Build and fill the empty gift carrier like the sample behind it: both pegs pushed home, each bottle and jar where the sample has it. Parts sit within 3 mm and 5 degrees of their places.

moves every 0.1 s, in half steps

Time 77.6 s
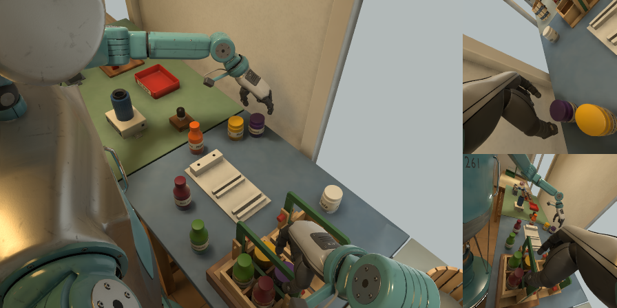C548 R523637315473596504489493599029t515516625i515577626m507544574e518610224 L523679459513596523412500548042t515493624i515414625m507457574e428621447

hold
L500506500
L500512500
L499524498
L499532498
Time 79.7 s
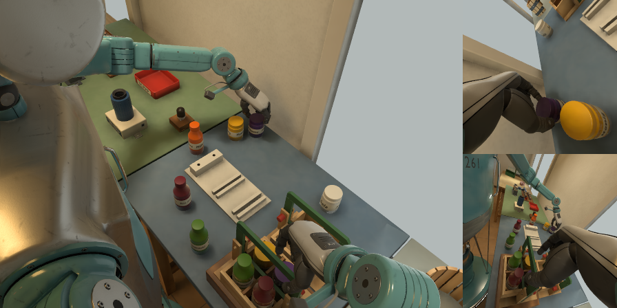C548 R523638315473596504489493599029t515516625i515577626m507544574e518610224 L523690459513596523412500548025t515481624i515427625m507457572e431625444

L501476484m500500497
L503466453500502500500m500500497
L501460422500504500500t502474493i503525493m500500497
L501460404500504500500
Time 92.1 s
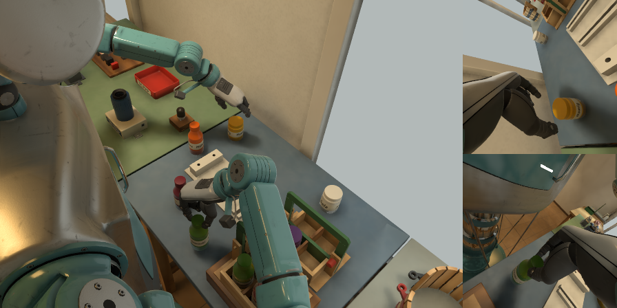C548 R483672359494599490413500550012t515527624i515564625m507544568e522639286 L506679455520591537412500548042t515492625i515414626m507456574e408615452

R504394499500512500500
R512396499500512500500
R526410501498512501500t503525491m500500497
R543426500498512501500
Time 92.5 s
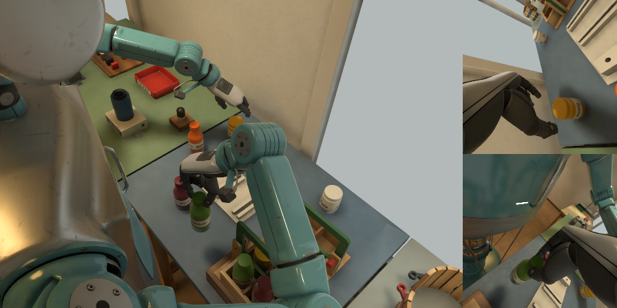C548 R486651359493599490418500558012t515527624i515564625m507544565e527631289 L506679455520591537412500548042t515492625i515414626m507456574e408615452

R566444501500512500500
R584460502500512500500
R597472503500512500500
R606478501500514500500
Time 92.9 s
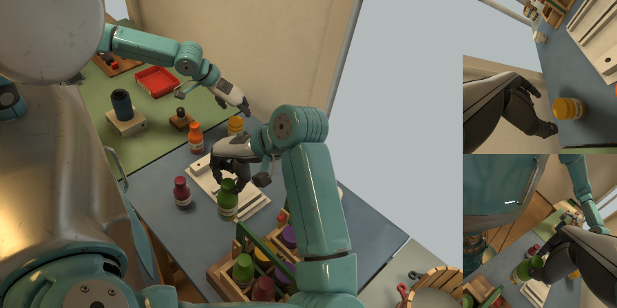C548 R503642359492599491424500565012t515527624i515564625m507544563e532624286 L506679455520591537412500548042t515492625i515414626m507456574e408615452

R610482503500514500500
R610482503500512500500
R608482501499512498500
R610482503500512497500
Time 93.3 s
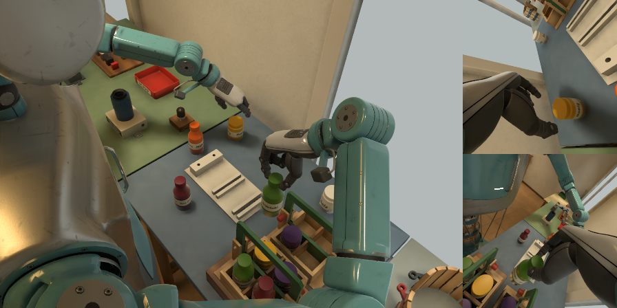C548 R526638360490599492430499572012t515527624i515564625m507544563e536617285 L506679455520591537412500548042t515492625i515414626m507456574e408615452

R610482503500512497500
R608482501500512500500
R603488501499512498500
R593498501500512497500
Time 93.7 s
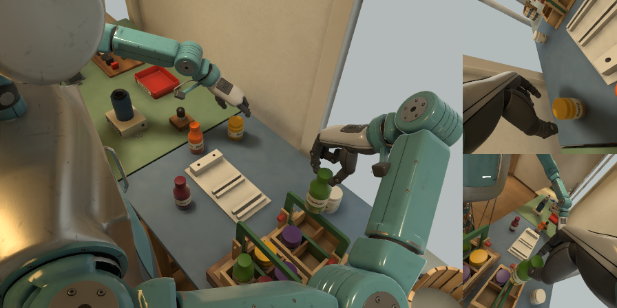C548 R549635360489599492437499578012t515527624i515564625m507544563e538609290 L506679455520591537412500548042t515492625i515414626m507456574e408615452

R574518499500512497500
R555540497499512498500
R531564494499510498500
R512584493500508497500
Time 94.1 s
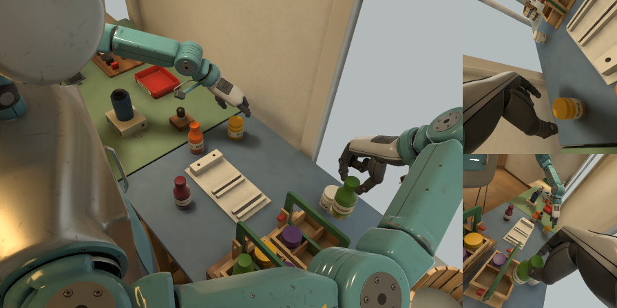C548 R561642359489599493444499583012t515527624i515564625m507544563e538608293 L506679455520591537412500548042t515492625i515414626m507456574e408615452

R498596491500508497500
R493594490500506500500e488544477
R492572493500504500500
R495544496500504500500
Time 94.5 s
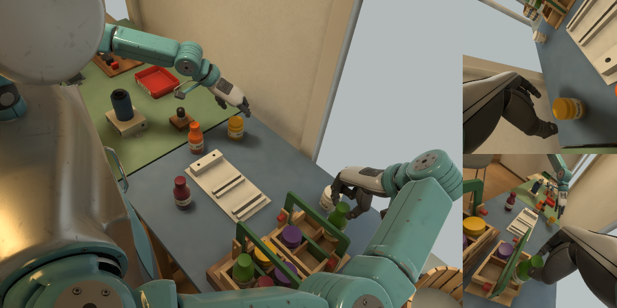C548 R561661358489599494447500585012t515527624i515564625m507544563e535617289 L506679455520591537412500548042t515492625i515414626m507456574e408615452

R496520498
hold
hold
hold
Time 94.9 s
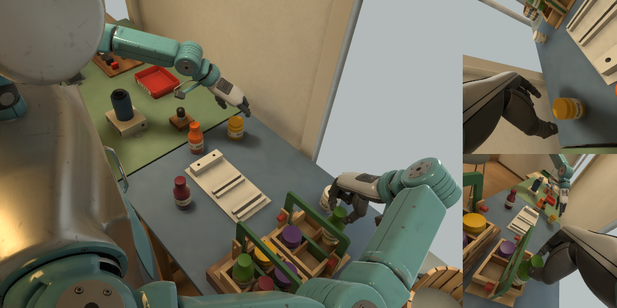C548 R560664357489599494448500586012t515527624i515564625m507544563e535618288 L506679455520591537412500548042t515492625i515414626m507456574e408615452

R500502500
R499504498502500499500
R496508498
R496510498502500499500
